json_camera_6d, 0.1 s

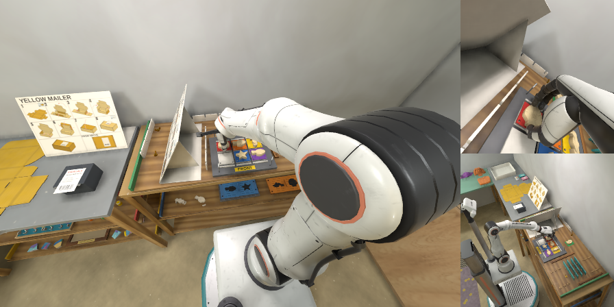R -36 -57 803, 1 58 81, -14 -80 58, 49, tips 20 31 176, 34 99 178, 9 103 179, -14 61 79, -31 59 72. Base. Camera 652, 0 -64 -76
{"arm": {"position": [-0.036, -0.057, 0.803], "rotation": [-0.991, 0.118, -0.068, -0.135, -0.802, 0.581], "gripper": 0.049, "thumb": [0.020, 0.031, 0.176], "index": [0.034, 0.099, 0.178], "middle": [0.009, 0.103, 0.179], "ring": [-0.014, 0.061, 0.079], "little": [-0.031, 0.059, 0.072]}, "base": [0.000, 0.000, 0.000]}

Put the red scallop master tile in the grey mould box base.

{"arm": {"position": [-0.034, -0.055, 0.804], "rotation": [-0.991, 0.117, -0.068, -0.134, -0.801, 0.584], "gripper": 0.034, "thumb": [0.022, 0.048, 0.173], "index": [0.033, 0.092, 0.176], "middle": [0.008, 0.089, 0.175], "ring": [-0.015, 0.061, 0.079], "little": [-0.030, 0.059, 0.072]}, "base": [0.000, 0.000, 0.000]}
